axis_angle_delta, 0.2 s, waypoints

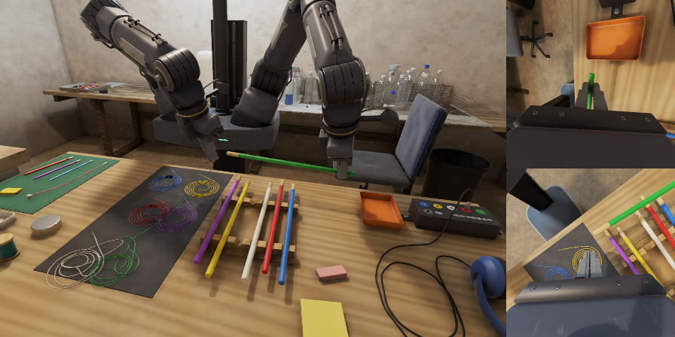R 459 113 91, -28 19 -94, 55 83 0, 1. L 464 431 86, -34 20 -92, 92 -12 -37, 9. Camera 1067 322 368, -89 -15 -44, -18 98 2

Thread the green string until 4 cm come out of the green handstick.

right position: -2.5 1.1 0.2; rotation: -0.01 0.01 1.00 9.5; gripper: 0.5
left position: -1.7 1.0 0.1; rotation: 0.17 0.23 0.96 5.2; gripper: 0.6
